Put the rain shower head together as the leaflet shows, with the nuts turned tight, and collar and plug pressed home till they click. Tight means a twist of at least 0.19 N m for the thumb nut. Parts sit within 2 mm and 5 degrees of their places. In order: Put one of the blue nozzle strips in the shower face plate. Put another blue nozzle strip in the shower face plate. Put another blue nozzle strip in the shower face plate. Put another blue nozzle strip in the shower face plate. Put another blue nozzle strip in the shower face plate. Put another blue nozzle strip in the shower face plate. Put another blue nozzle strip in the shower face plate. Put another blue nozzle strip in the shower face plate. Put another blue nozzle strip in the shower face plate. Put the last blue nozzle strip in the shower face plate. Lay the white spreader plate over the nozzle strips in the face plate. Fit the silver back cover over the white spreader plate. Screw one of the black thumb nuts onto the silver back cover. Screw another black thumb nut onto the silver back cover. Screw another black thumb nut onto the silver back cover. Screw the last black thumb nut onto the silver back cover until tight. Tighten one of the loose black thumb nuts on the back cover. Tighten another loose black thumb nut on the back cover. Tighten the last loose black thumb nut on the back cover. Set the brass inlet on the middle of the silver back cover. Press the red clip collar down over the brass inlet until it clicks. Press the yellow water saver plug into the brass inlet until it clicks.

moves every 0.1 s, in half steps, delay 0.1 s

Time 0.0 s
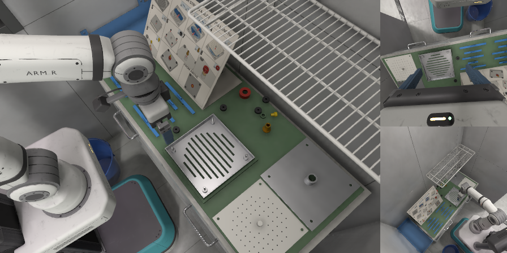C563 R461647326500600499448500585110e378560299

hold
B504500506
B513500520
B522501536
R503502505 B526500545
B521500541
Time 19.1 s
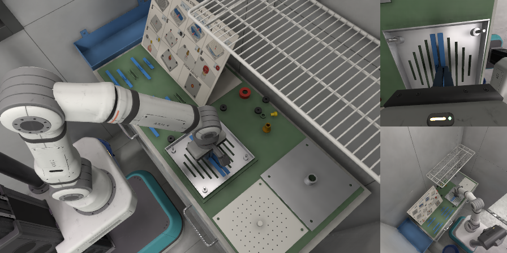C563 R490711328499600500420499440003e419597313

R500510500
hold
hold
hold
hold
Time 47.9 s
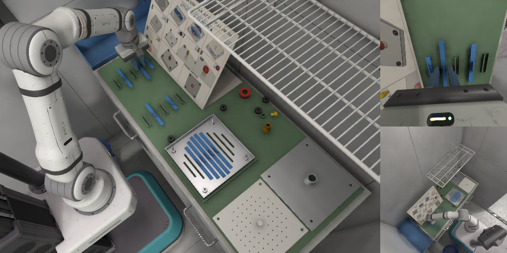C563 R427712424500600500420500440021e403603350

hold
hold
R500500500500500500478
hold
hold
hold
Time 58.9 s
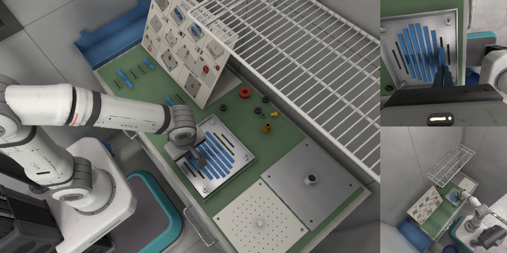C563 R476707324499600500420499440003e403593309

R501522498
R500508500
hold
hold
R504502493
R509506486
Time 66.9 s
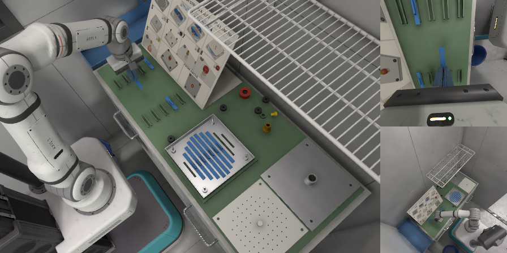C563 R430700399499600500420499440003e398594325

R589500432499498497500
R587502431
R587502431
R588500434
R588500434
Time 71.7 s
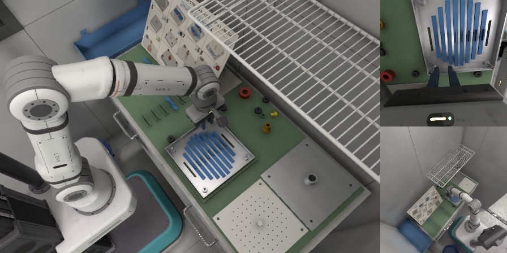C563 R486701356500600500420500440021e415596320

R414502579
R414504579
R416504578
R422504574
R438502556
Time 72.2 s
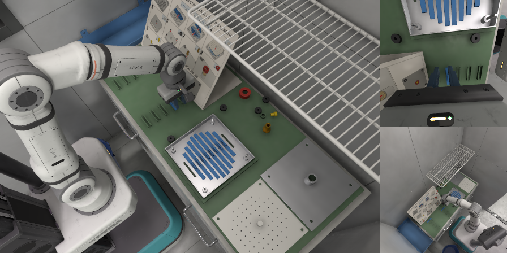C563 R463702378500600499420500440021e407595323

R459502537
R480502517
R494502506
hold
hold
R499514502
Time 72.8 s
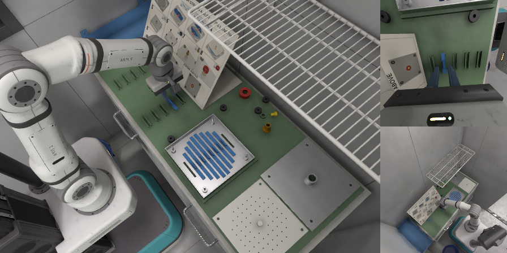C563 R459703381500600500420500440021e406595324

R499528502500498500500
R497536501
R497534501
R498530499
R500522500
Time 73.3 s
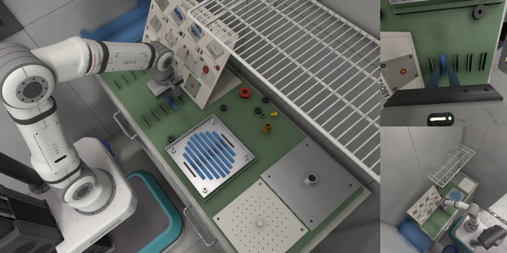C563 R458711382500600500420500440021e409596328

R500512500
hold
hold
R500498500500500500478
hold
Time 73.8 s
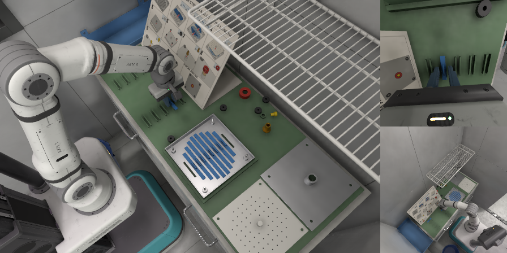C563 R458712382500600500420500440021e409597329

R500500500
hold
hold
hold
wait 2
R500482500
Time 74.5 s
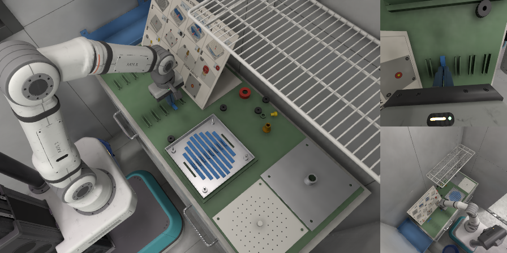C563 R458712382500600500420500440003e409597329

R501464496
R507444473
R513438445
R521456416
R525482397
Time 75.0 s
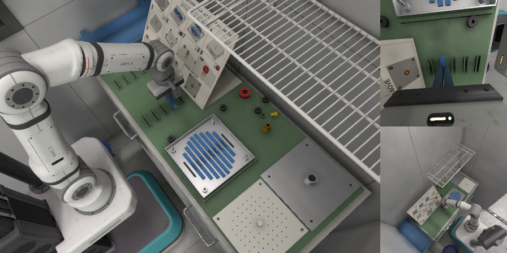C563 R461700371500600501420500440003e402594319

R527498389
R526500386
R527500385
R527500385
R528500387
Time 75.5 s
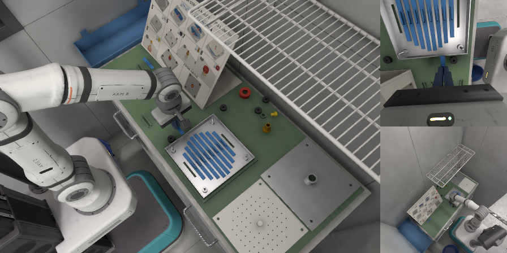C563 R467700345499600501420500440003e396592310

R526504393
R522518411
R514532435
R507540464
R502538486
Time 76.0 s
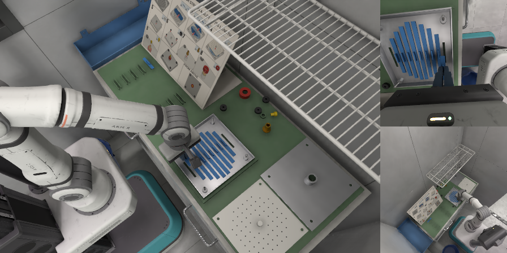C563 R472704323499600501420500440003e399593308

R501524496
R500510500
hold
hold
R506502494
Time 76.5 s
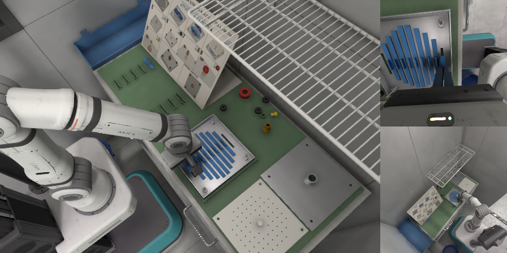C563 R472709322499600500420499440003e401593309

R511506487
R514510483
R512510483
R508512488499500497500
R504512495
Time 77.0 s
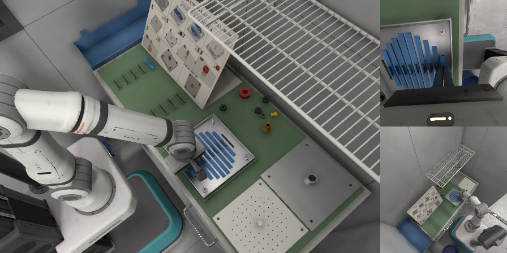C563 R475711318500600500420500440003e405593309

R500512500
R500510500
hold
R500502500
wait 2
R500502500500500500510
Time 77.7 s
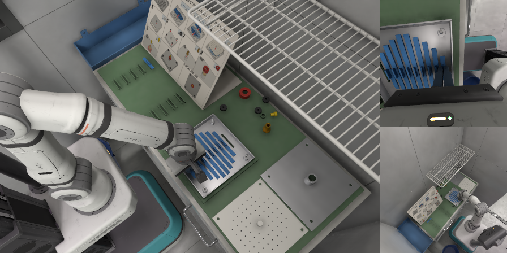C563 R475713318500600500420500440003e406594309

R500502500500500500507
hold
hold
hold
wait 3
R500484500
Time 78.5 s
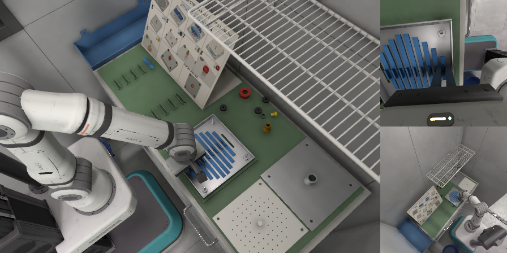C563 R475713318500600500420500440009e406594309

R499466502
R498452506
R496448513500500500512
R486450536
R476458562
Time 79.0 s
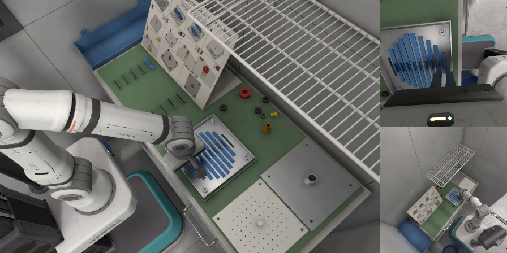C563 R474703320501600500420500440017e398592308

R468472586
R466486600501500503500
R462496605
R461502607
R459504607
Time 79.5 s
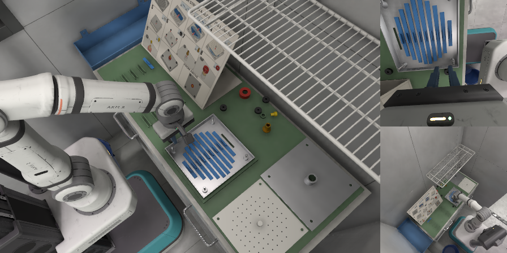C563 R466698344500600499420500440021e395592310

R461506607
R461508607
R461508607
R460508605
R460506605
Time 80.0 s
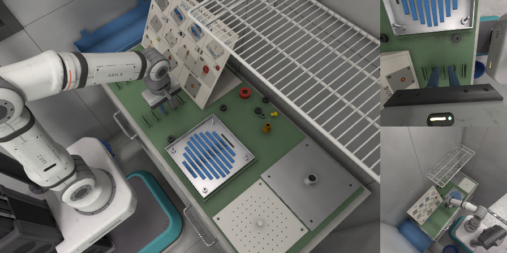C563 R455699374500600499420500440021e400593318

R461506607
R461508607
R461508607
R459508607
R459508607502502501500
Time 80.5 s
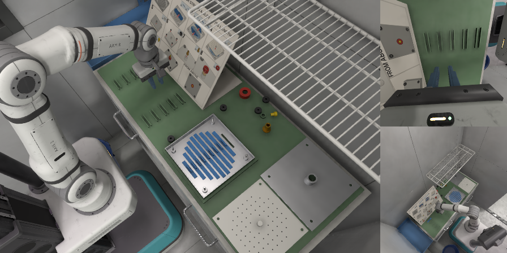C563 R446700399500600499420500440021e404597333

R462508605
R463508604
R464508598
R474506576
R482504549
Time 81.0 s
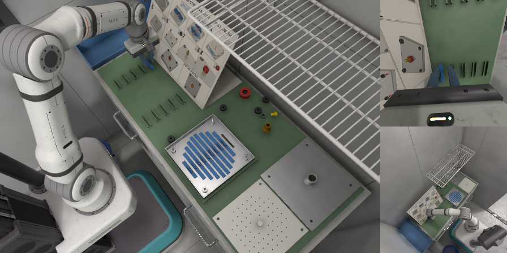C563 R436702426500600500420500440021e406603350

R493500523
R498500508
hold
hold
R500516500
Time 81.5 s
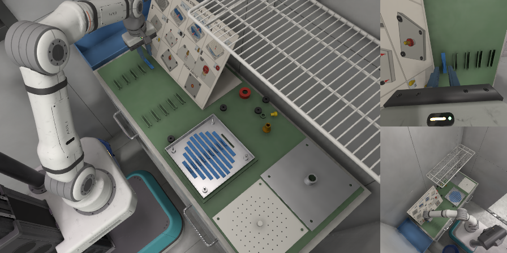C563 R434702430500600500420500440021e406604352

R498530499
R497538501
R498534499500498500500
R498530499
R500522500500500500500
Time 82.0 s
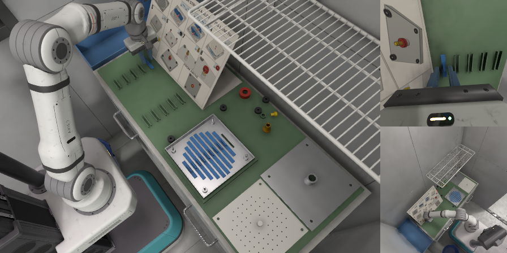C563 R434711430500600500420500440021e407606355

R500512500
hold
hold
R500500500500500500478
hold
hold
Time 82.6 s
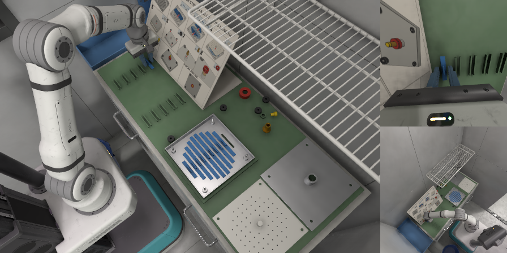C563 R434712430500600500420500440015e407607356

hold
hold
hold
hold
hold
R500482500
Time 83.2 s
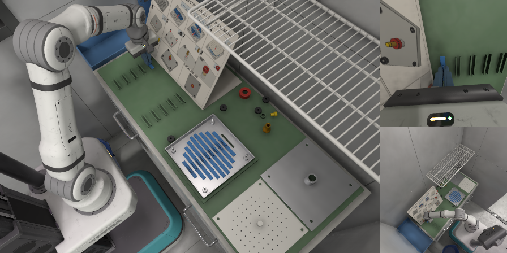C563 R434712430500600500420500440003e407607356

R504462495
R517444478
R537438457
R555456434
R568482419
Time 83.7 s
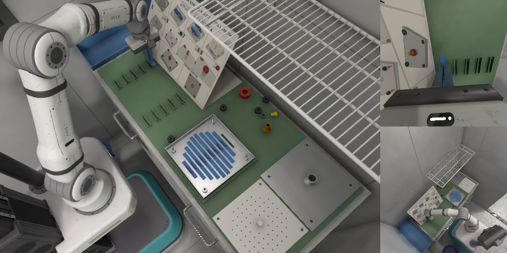C563 R441700422500600500420500440003e407602346

R574498413
R575500411
R575500411
R575500411
R576500413
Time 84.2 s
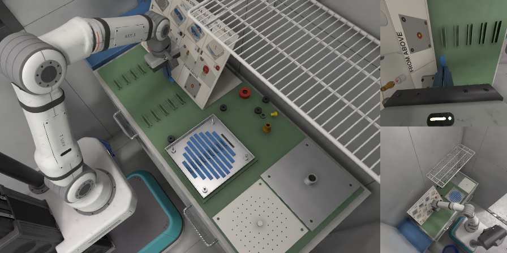C563 R460700399499600500420500440003e411598334

R574500413
R575500411
R575500411
R577500411
R577500411
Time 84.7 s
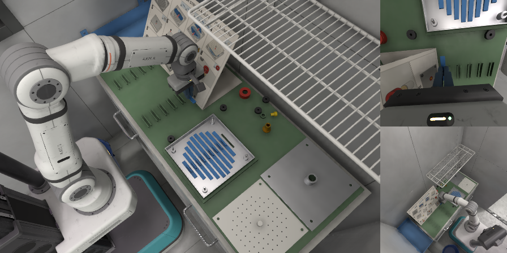C563 R480700375499600500420500440003e416598327

R575500411
R574500413
R574500413
R573502416
R557516432
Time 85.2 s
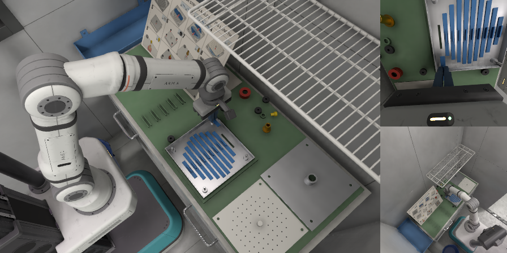C563 R499700353499600500420500440003e424599321

R541530452
R522540476
R509538490
R501524498
hold
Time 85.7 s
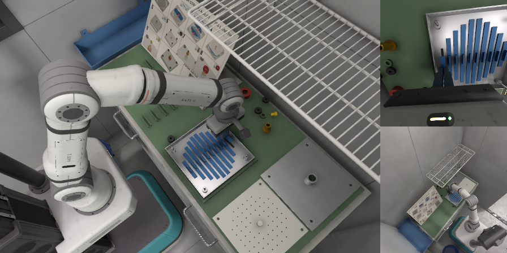C563 R505709346499600500420499440003e430602321

R500500500
hold
hold
R504502495
R510506489
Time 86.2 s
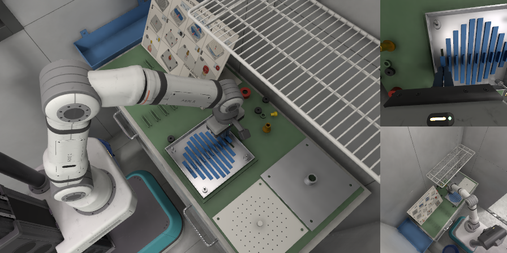C563 R505709346500600500420500440003e431602321

R514510483
R512510483
R508510488
R504512495
R500512500
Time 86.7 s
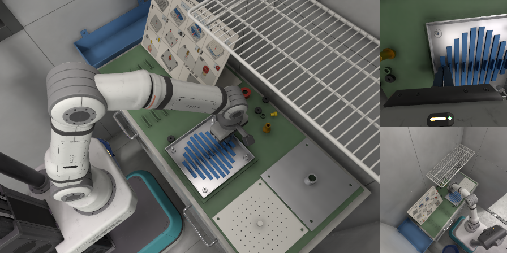C563 R508712342500600500420500440003e434603320

R500510500
R500508500
hold
hold
R500502500500500500510
R500502500500500500507
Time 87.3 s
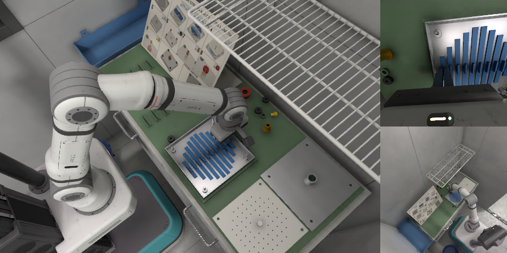C563 R508713342500600500420500440003e434604320

hold
hold
hold
hold
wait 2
R500486500
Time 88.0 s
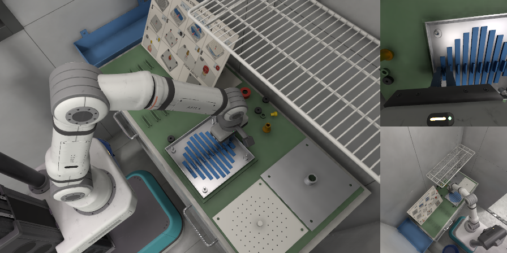C563 R508713342500600500420500440010e434604320

R500470500
R501454496
R502448486500500500524
R510450463
R515458440
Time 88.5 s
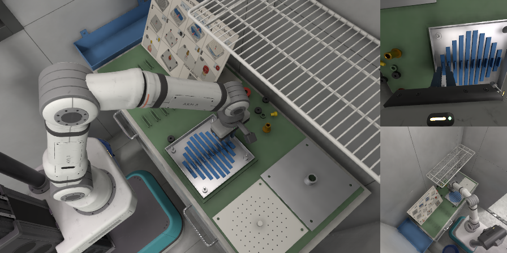C563 R509701337500600500420500440019e430601318

R522470417
R525482401
R528496393
R528502393
R527506395
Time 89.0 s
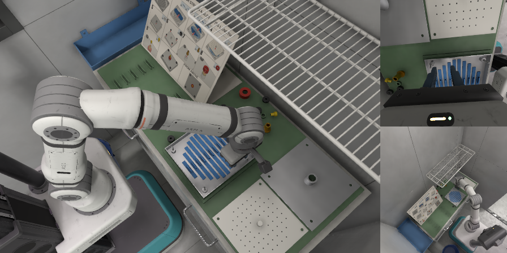C563 R516698311499600500420500440033e432602309

R528508393
R528510393
R527512395
R527510397
R525508403
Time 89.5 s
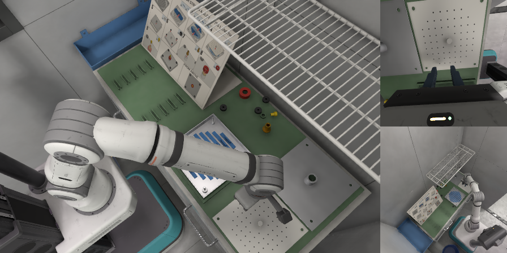C563 R522701286499600501420500440033e439606299

R519506426
R513504454
R505502478
hold
hold
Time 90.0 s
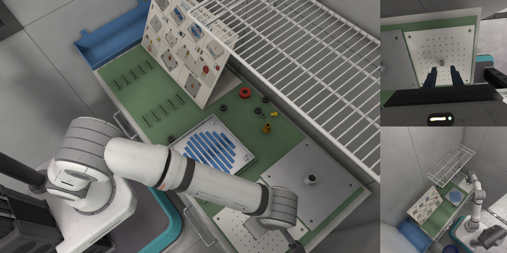C563 R525702275499600500420500440033e442608294

hold
R504510501
R506522502
R506532502
R506536502
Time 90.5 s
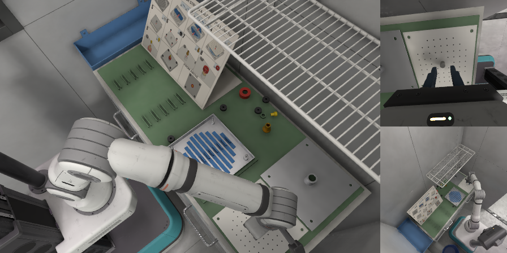C563 R526706275499600500420499440033e444610294

R504534501
R502532501
R500526500
R500522500
R500512500
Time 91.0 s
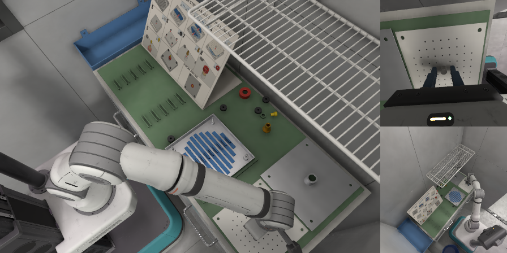C563 R527713275499600500420499440033e448612293

hold
hold
R498500499501500498466
hold
hold
hold
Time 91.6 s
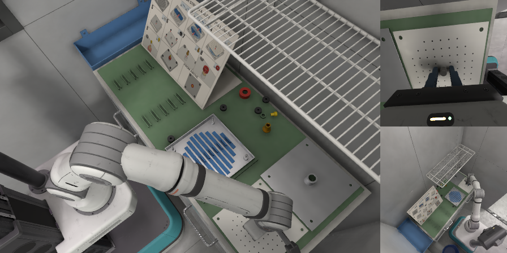C563 R526714275500600500420500440019e447612293

hold
hold
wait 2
R500484500
R499464502
R494436511
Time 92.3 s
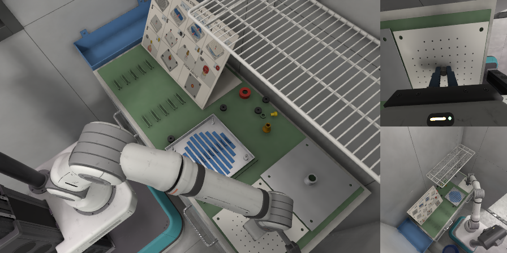C563 R526709276500600500420500440015e446611294

R486422523
R468442553
R450476578
R441496592499500502500
R440498594
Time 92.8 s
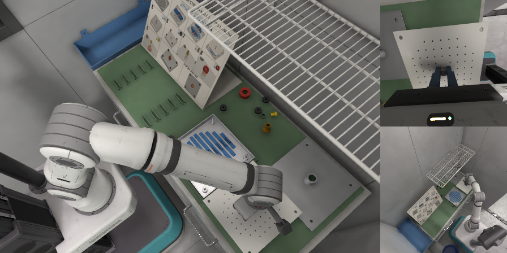C563 R517700291500600500420500440015e434603301

R440500594
R440500594
R438500594
R440500594
R441500592
